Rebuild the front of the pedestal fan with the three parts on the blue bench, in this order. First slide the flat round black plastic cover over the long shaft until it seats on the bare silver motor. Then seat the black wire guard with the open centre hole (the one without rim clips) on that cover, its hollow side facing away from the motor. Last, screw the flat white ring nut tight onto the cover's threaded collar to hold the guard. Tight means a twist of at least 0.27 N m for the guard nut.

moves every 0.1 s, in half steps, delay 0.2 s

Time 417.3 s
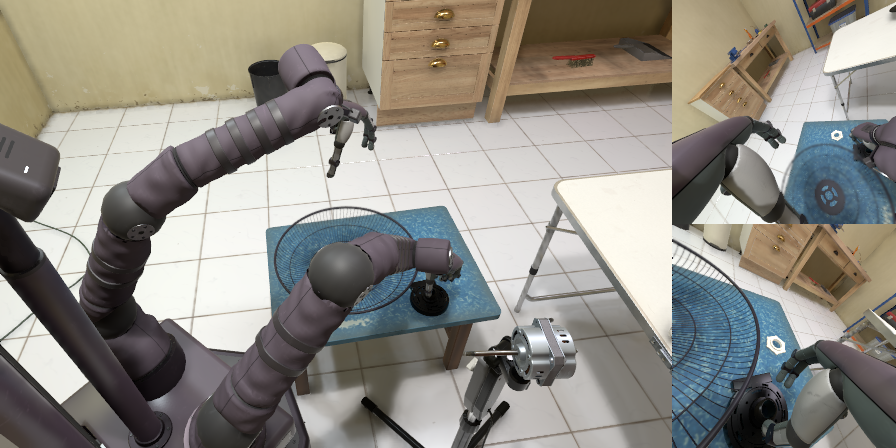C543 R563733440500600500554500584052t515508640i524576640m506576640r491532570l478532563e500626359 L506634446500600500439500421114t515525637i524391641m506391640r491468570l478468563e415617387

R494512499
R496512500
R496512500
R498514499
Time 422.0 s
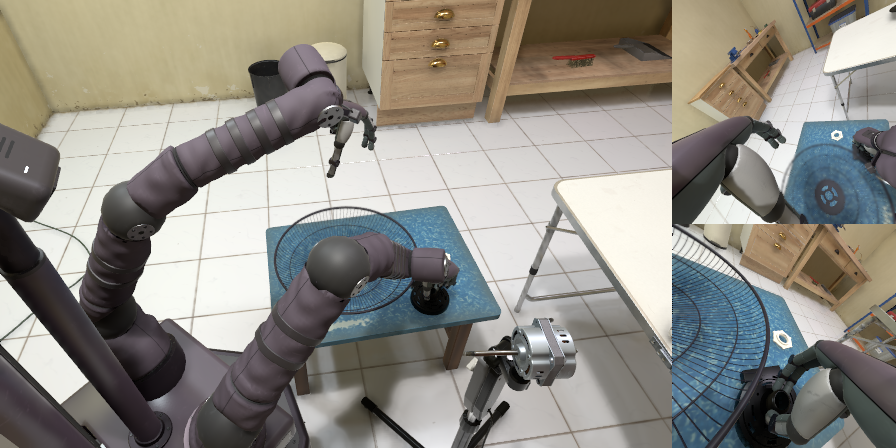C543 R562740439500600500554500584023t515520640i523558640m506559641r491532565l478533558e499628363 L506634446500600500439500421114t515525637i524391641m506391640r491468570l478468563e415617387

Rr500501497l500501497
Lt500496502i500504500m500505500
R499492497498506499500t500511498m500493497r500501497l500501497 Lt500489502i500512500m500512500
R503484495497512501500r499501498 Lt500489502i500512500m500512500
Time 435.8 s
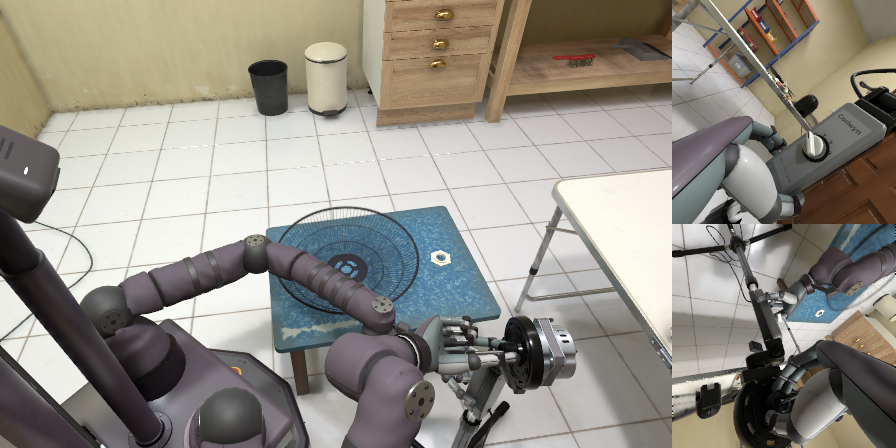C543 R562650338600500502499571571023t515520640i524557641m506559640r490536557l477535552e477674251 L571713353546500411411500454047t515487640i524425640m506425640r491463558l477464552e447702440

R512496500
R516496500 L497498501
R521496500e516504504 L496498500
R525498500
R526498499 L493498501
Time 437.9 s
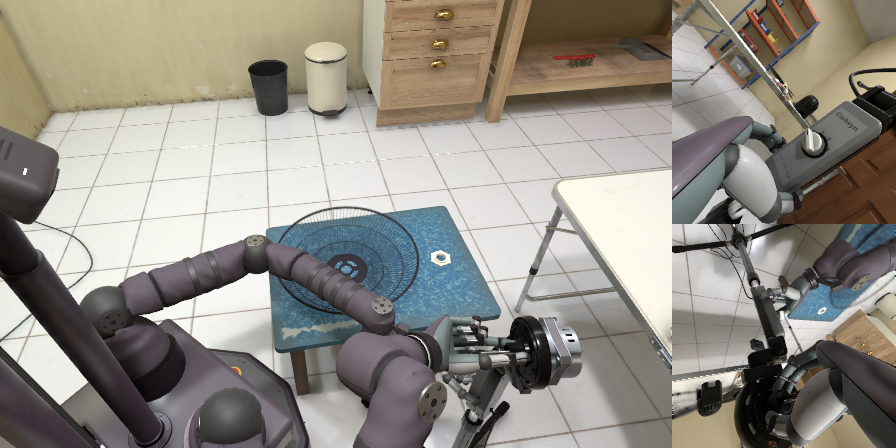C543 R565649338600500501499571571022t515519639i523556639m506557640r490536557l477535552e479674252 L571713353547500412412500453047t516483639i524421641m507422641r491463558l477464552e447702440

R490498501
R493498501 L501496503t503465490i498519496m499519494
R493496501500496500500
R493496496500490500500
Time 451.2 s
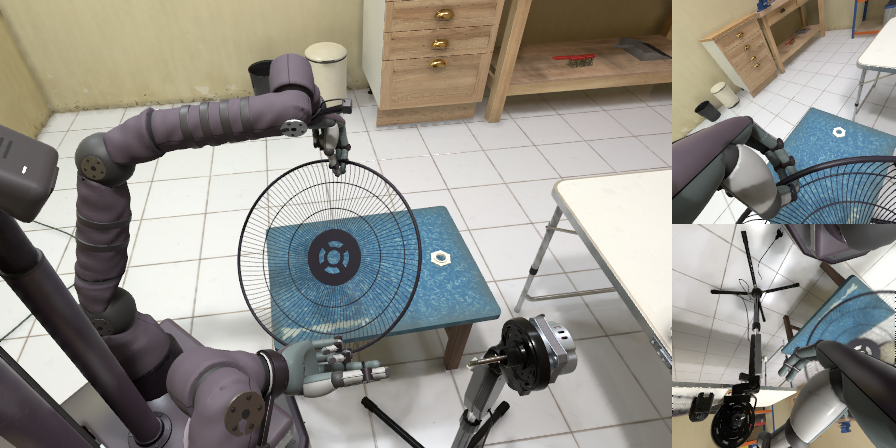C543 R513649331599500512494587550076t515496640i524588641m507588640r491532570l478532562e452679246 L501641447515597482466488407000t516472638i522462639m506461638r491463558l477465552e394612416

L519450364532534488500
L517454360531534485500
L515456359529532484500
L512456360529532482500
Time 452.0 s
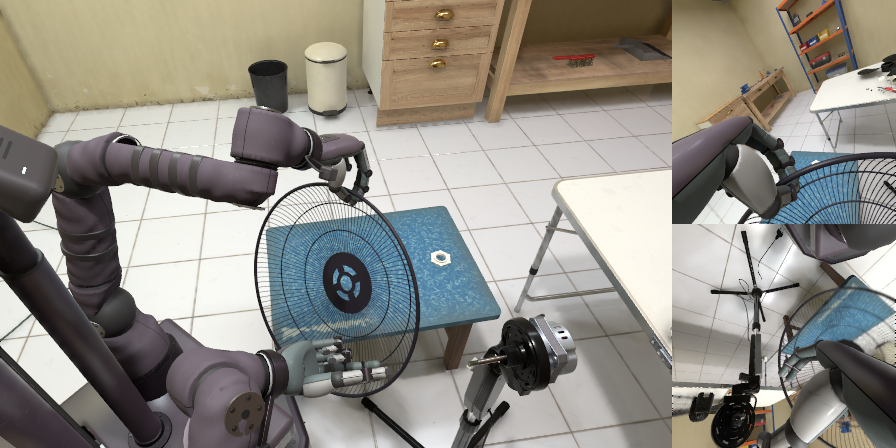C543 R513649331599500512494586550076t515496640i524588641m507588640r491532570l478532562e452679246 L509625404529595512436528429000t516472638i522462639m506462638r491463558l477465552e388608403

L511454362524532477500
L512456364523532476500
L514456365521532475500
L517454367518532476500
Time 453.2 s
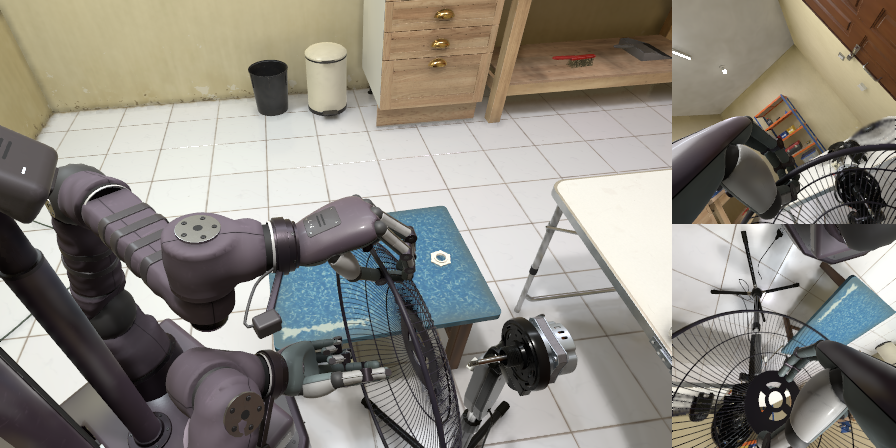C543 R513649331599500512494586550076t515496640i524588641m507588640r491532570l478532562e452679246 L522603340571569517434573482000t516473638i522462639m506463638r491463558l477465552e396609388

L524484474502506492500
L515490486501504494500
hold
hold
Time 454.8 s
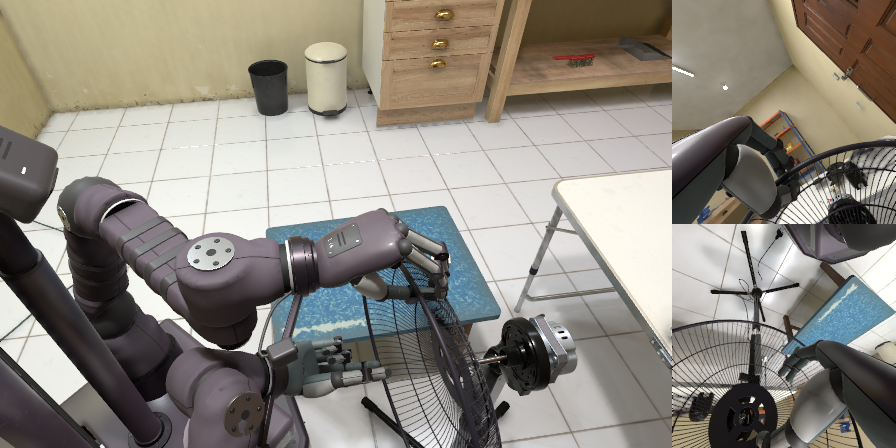C543 R513649331599500512494586550076t515496640i524588641m507588640r491532570l478532562e452679246 L529599331577562514439579488000t516473638i522462639m506463638r491463558l477465552e402611383

R534498505506498501500 L513498514498512503500
R558498507512496502500 L522500522499516506500
R574500507515496502500 L527500522499518506500
R583500508517496503500e546518500 L536498522497516505500
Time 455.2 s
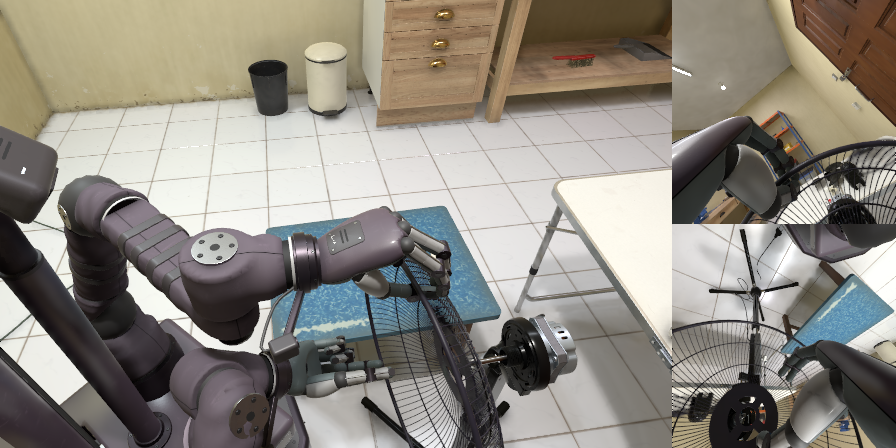C543 R515648331599500513493586551076t515496640i524588641m507588640r491532570l478532562e453679246 L530599332577563512438578490000t516473638i522462639m506463637r491463558l477465552e402611384

R585500509517496503500e549518502 L542498519
R586500510517496503500e550514505 L547498515499506502500
R586498510519496504500e548516504 L549498511
R585498509517496503500e548518504 L549496511
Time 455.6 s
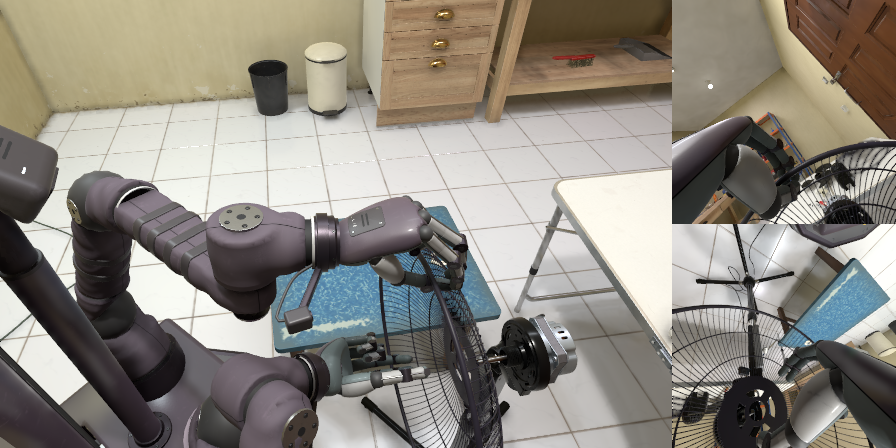C543 R528649332599501515491581558076t515496640i524588641m507588640r491532570l478532562e460682246 L535599335576565504435576495000t516473638i522462639m506463638r491463558l477465552e405612387

R580498508517496503500 L547496510
R565500507513496501500 L542496510
R547500506511498501500 L535496508
R526500503 L521496507
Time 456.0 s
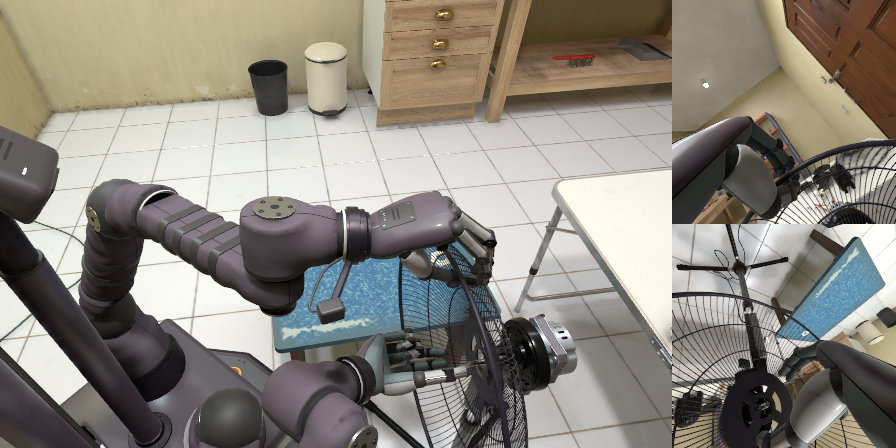C543 R542649334599501517488574566076t515496640i524588641m507588640r491532570l478532562e468684247 L543599337575566504434575496000t516473638i522462639m506463638r491463558l477465552e412615385

hold
R503498502
hold
hold
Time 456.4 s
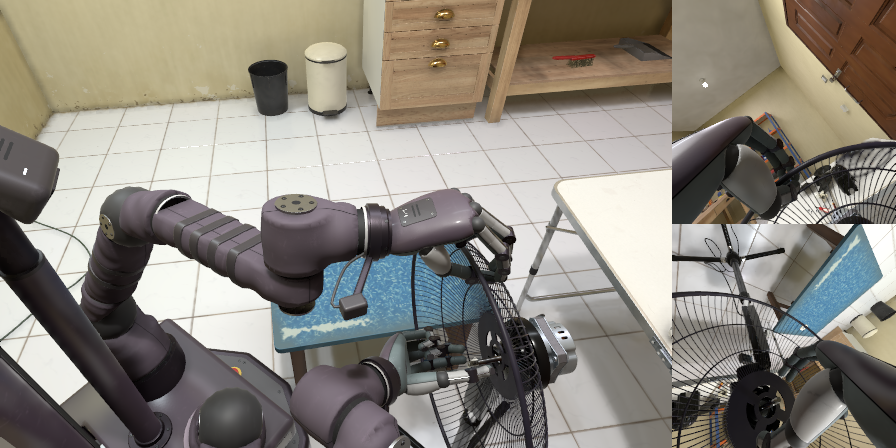C543 R548649334598501518486571569076t515496640i524588641m507588640r491532570l478532562e471685247 L548599338575566504434575495000t516473638i522462639m506463637r491463558l477465552e416618384

hold
hold
hold
hold
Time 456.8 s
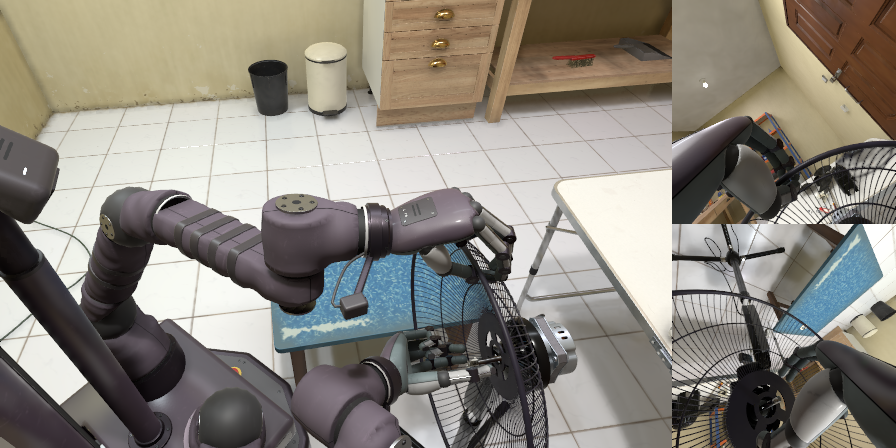C543 R548649334598501518486571569076t515496640i524588641m507588640r491532570l478532562e471685247 L548599338575566504434575495000t516473638i522462639m506463637r491463558l477465552e416618384

L497496498
Li493517489
hold
hold
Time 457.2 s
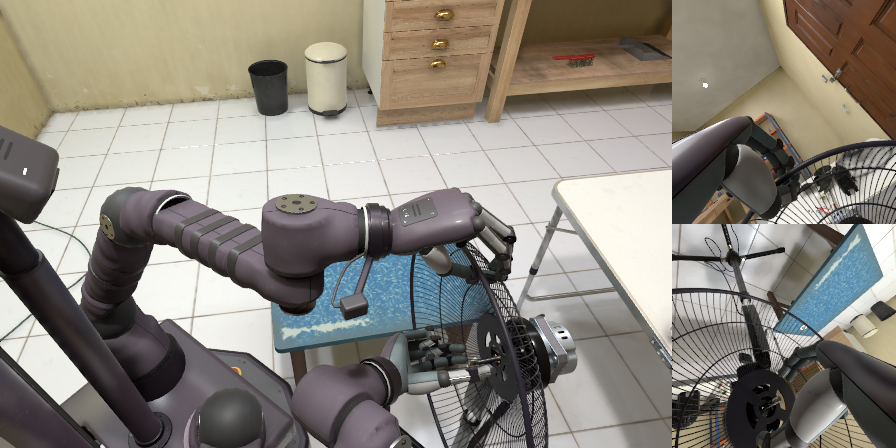C543 R548649334598501518486571569076t515496640i524588641m507588640r491532570l478532562e471685247 L548599338575566504434575495000t516473638i522462639m506463637r491463558l477465552e416618384

hold
L500498500
L503498499500498500500
L506498497499498502500
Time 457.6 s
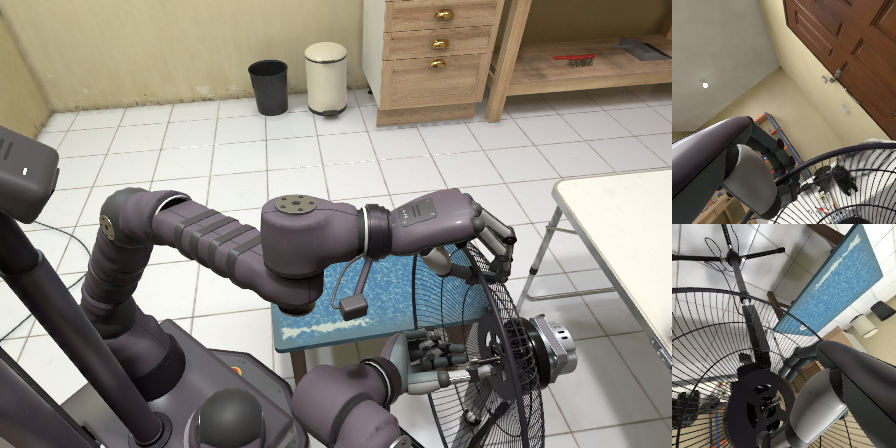C543 R548649334598501518486571569076t515496640i524588641m507588640r491532570l478532562e471685247 L548599337575566504434575495000t516473638i522462639m506463638r491463558l477465552e416618384

L506496497499496502500
hold
hold
hold
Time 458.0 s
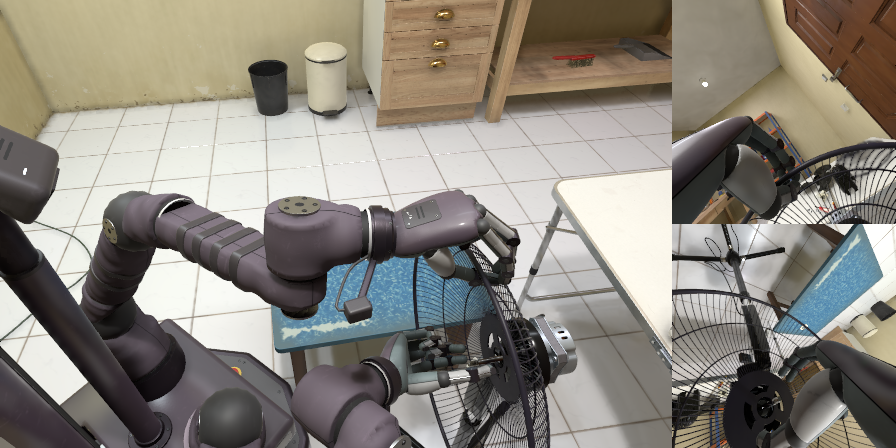C543 R548649334598501518486571569076t515496640i524588641m507588640r491532570l478532562e471685247 L549599337575566504434575495000t516473638i522462639m506463637r491463558l477465552e417619382

hold
R506498501501500498500 L500496500
R514498503 L504496500499498502500
R523498504 L510496499
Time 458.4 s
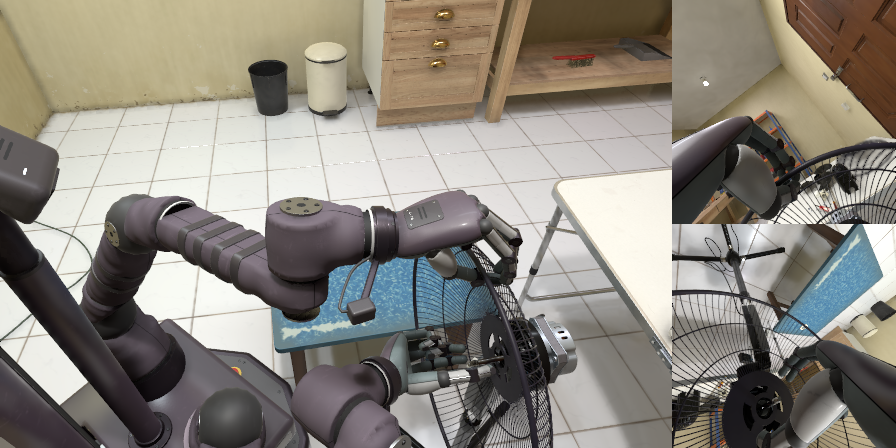C543 R548649334598501518486571569076t515496640i524588641m507588640r491532570l478532562e471685247 L550599337575566505434575494000t516473638i522462639m506463638r491463558l477465552e418619381

R527498506 L513496501
R528498504 L515498502500498500500
R527498506 L516500504
R522498506 L518500505t503471490i492517488m498512491
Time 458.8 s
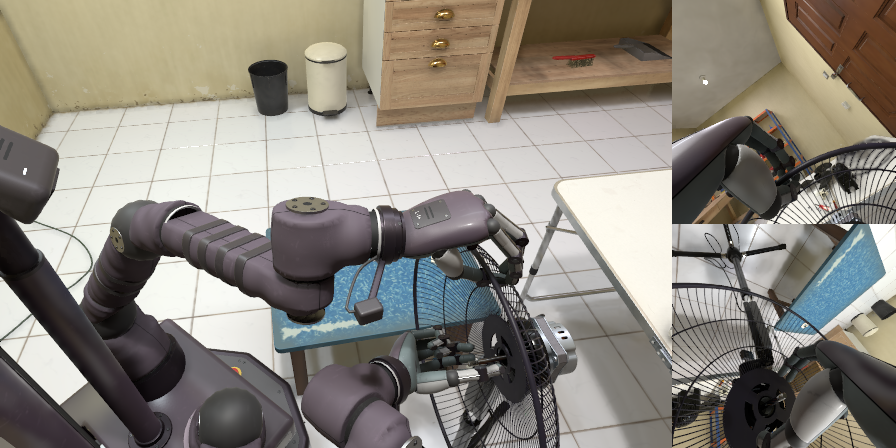C543 R552649335598501518487571570076t515496640i524588641m507588640r491532570l478532562e473685248 L551599336574567505433574493000t516473638i522462639m506463637r491463558l477465552e420621379

R519498504501500498500 L518500505
hold
L505500503
hold
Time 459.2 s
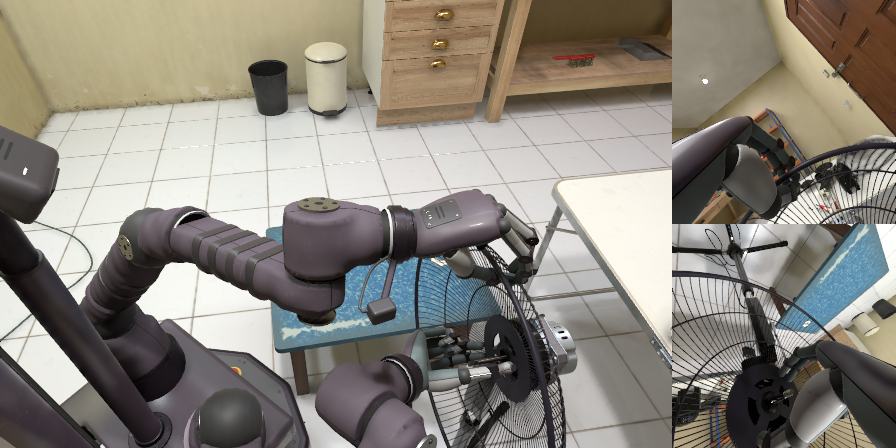C543 R556648335598500518487571570076t515496640i524588641m507588640r491532570l478532562e475684249 L554599337574567506433574493000t516473639i523463639m506463638r491463558l477465552e423623378

hold
hold
hold
R501500503 L499496502
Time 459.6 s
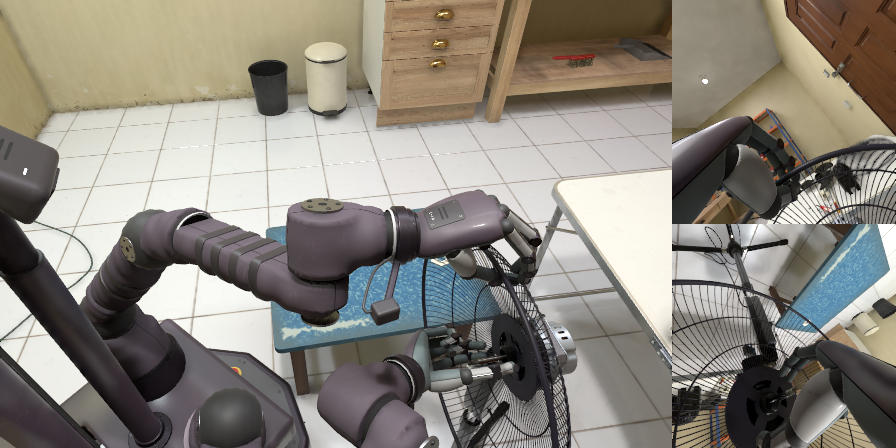C543 R556648335598500518487570570076t515496640i524588641m507588640r491532570l478532562e475684249 L555600337574567506433574493000t516473639i523463639m506463637r491463558l477465552e424624377

R505500503
R511500504 L502496501
R513498505
R513498505 L502496501
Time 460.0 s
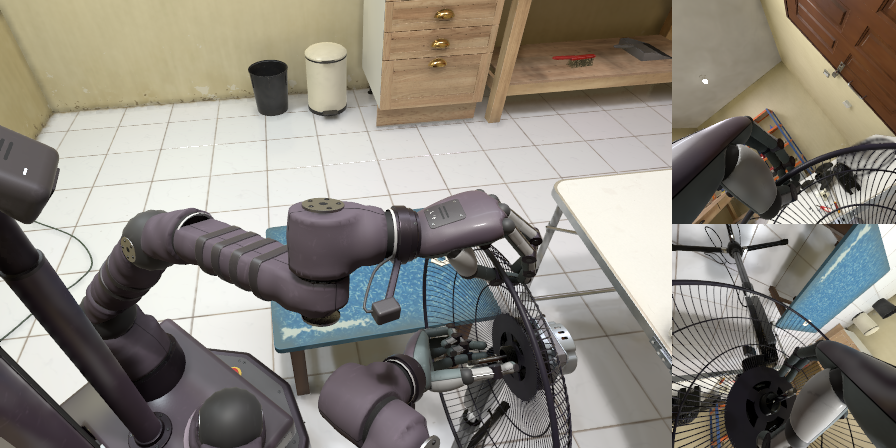C543 R557649336598500518487570570076t515496640i524588641m507588640r491532570l478532562e475684249 L555599337574567506433574493000t516473639i523463639m506463638r491463558l477465552e424624377

R513498505
R514498503e515500506 L501496503
R514498503e516504504 L501498503
R514498503499500502500 L501498503
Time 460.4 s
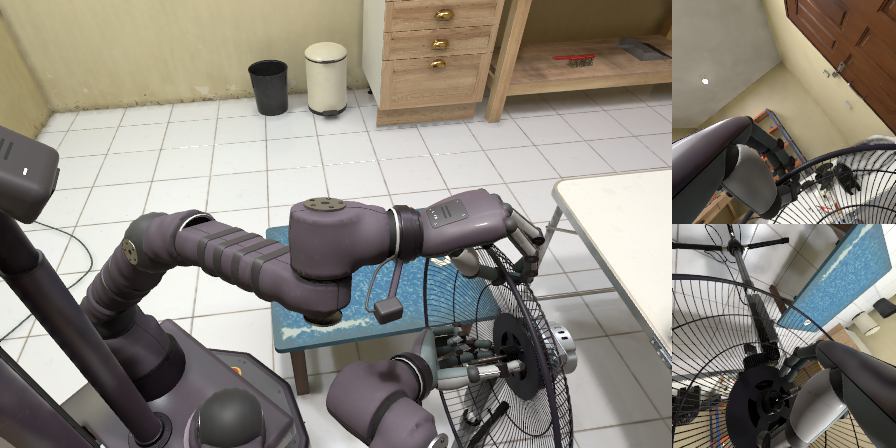C543 R559649336598500518487570570076t515496640i524588641m507588640r491532570l478532562e476683249 L556599337574567506433574493000t516473639i523463639m506463638r491463558l477465552e425625376

R513500505
R513500505 Li492518488
R513500505
R514498503 L499496502
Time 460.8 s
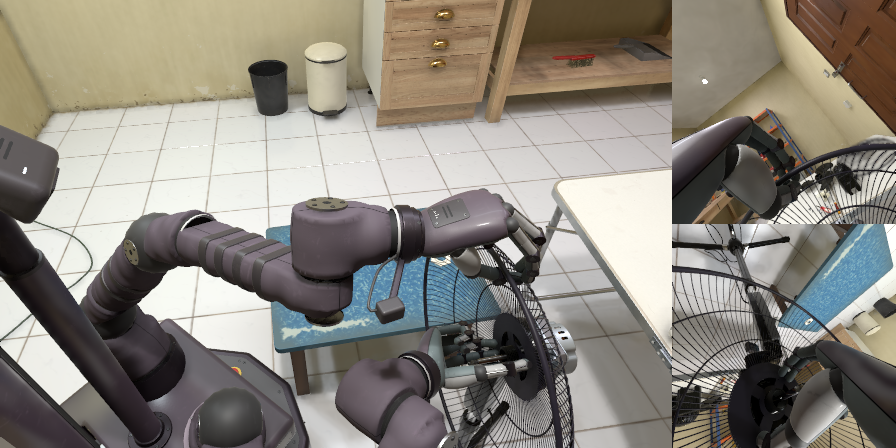C543 R562649337598501518487571570077t515496640i524588641m507588640r491532570l478532562e479683250 L556599337574567506433574493000t516473639i522463639m506463637r491463558l477465552e426625376

R499498502 L497498501
Rt499501500m499500501
R497498501t499502500i499500500
hold
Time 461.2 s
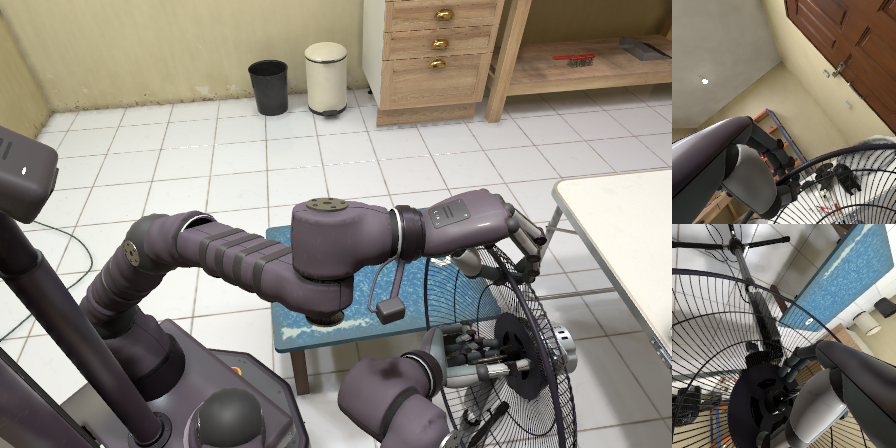C543 R562649337598501518487571570077t515496640i524588641m507587640r491532570l478532562e479682250 L556599337574567506433574493000t516473639i522463639m506463637r491463558l477465552e426625376

hold
Rm500501500
Ri501500500 L499498502t502478493i494514490m499509494
R500496500 Lt501492498i498505497m499503498
Lt500501500i500499500m500499500
Lt500503500i500497500m501497500
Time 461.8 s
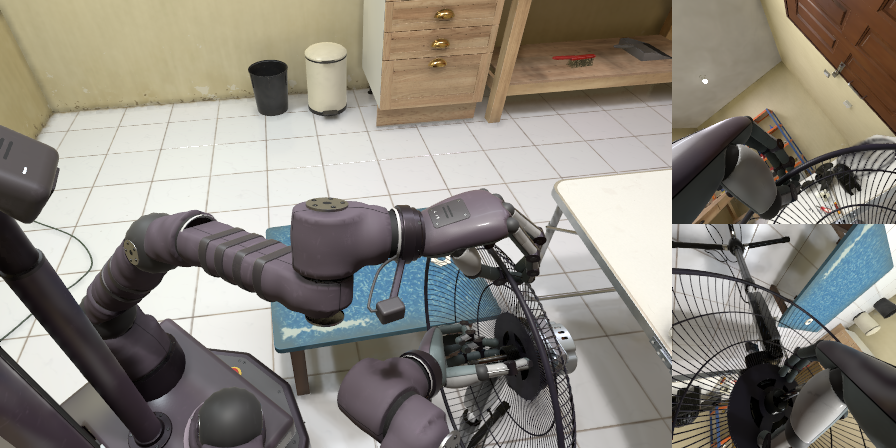C543 R562649337598501518487571570075t515497640i523588641m506587641r491532570l478532562e479683250 L556599337574567506433574493000t516473639i522463639m506463638r491463558l477465552e426625376

Rt500499500 L497500501t500504500i500495500m501495500
Lt500515500i501477501m501476501r500502505l500502505
Lt499514501i501481501m500479502r500504508l501503506
Lt499506500i501481501m500481502r500504508l501503508
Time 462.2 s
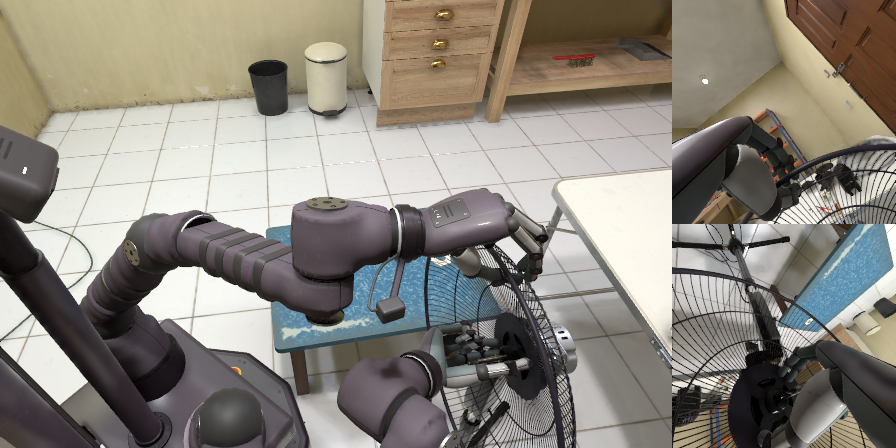C543 R562649337598501518487571570075t515497640i524588641m506588641r491532570l478532562e479682250 L556599337574567506433574493002t516477639i522459639m506460638r491463558l477465552e426625376

L496498503t499495500r500502506l500501506
Rt500499499m500499500 L489490503m500495501r500501504
L478482502r500500503
L466470499l500500501
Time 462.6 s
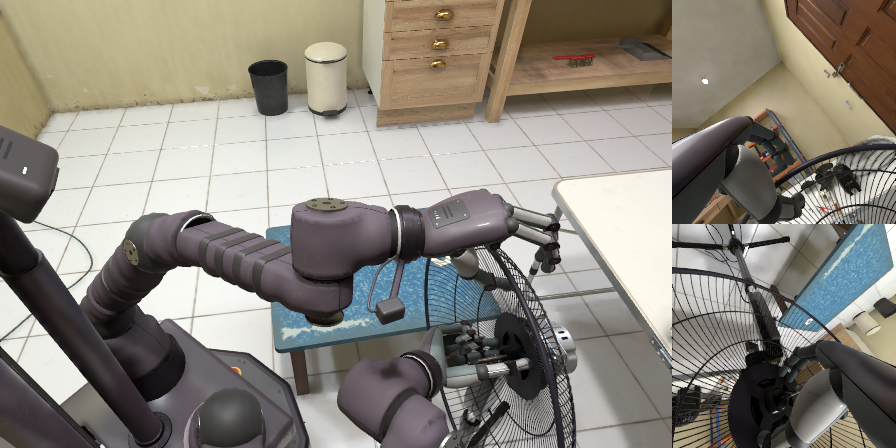C543 R562649337598501518487571570076t515497640i524588641m506588641r491532570l478532562e479682250 L556599337574567506433574493036t515487639i524435640m506435640r491468567l478468560e426625376

L456462496
Rt500500501 L451456498
L454458497
L462464499
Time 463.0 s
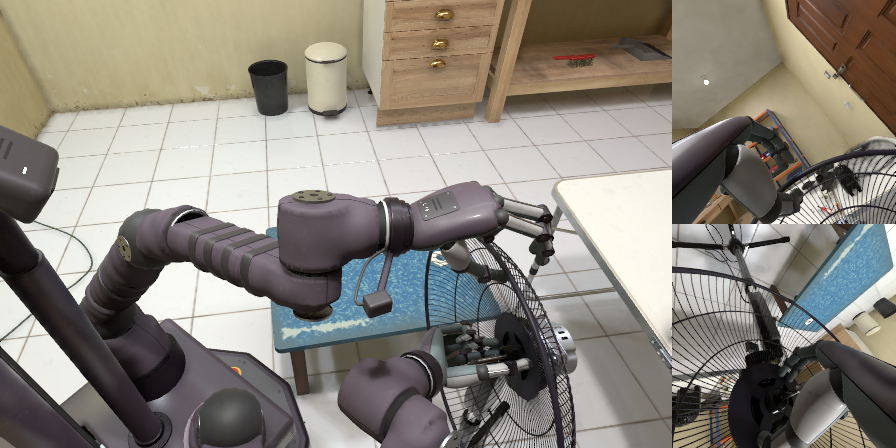C543 R562649337598501518487571570076t515496639i524588641m506588640r491532570l478532562e479682250 L552595337574567506433574493034t515483639i524434640m506434641r491468570l478468562e423623377

L471476498
L484486500
hold
hold
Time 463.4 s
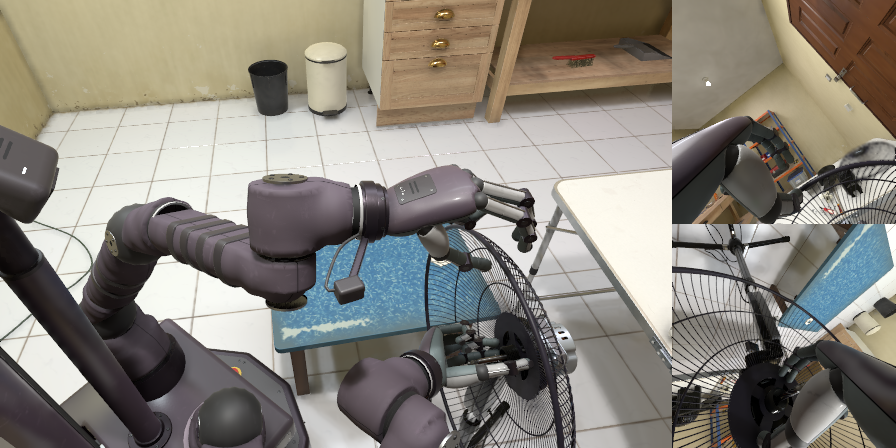C543 R562649337598501518487571570076t515497640i524588641m506587641r491532570l478532562e479682250 L546590336574567506433574493034t515483639i524434640m506434641r491468570l478468562e419621377

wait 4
Rt500500499 L498500503
hold
hold
Rm500501500
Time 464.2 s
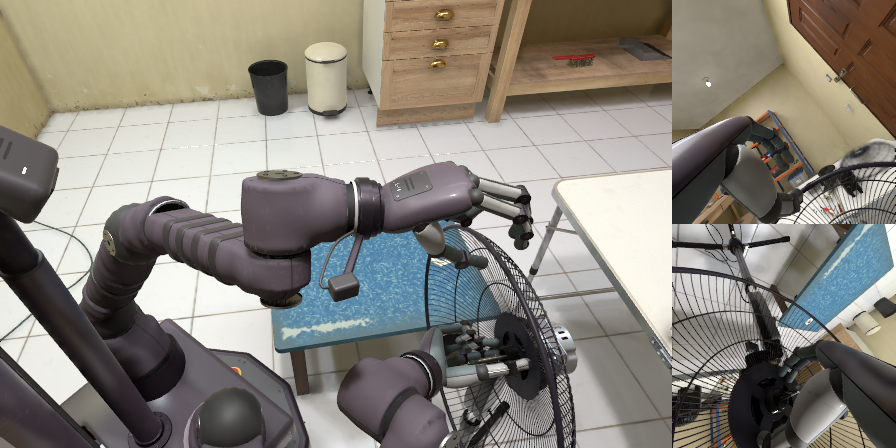C543 R562649337598501518487571570076t515497640i524588641m506587641r491532570l478532562e479682250 L545589336574567506433574493034t515483639i524434640m506434641r491468570l478468562e419620377

Rt500500501
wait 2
R485500498
R468500496
R443498491
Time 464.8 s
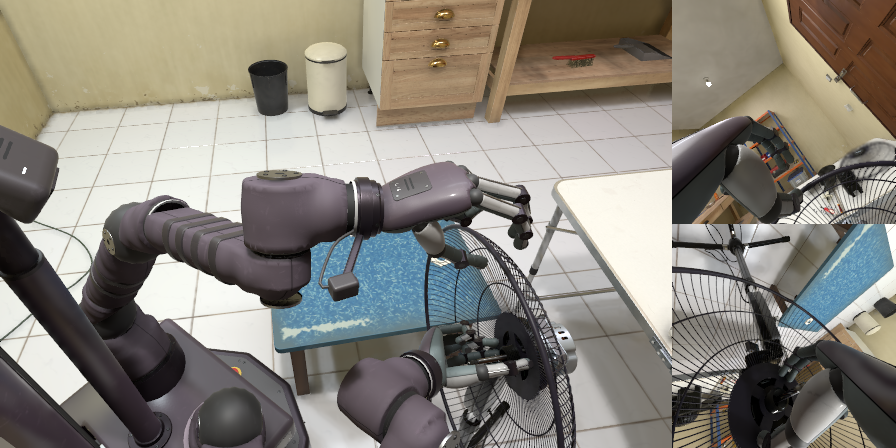C543 R562649337598501518487571570076t515497640i524588641m506588640r491532570l478532562e479682250 L545589337574567506433574493034t515483639i524434640m506434641r491468570l478468562e419620377

R425498487
R408498485e452522484
R401500484e449526485
R405500485m500499500e455528486
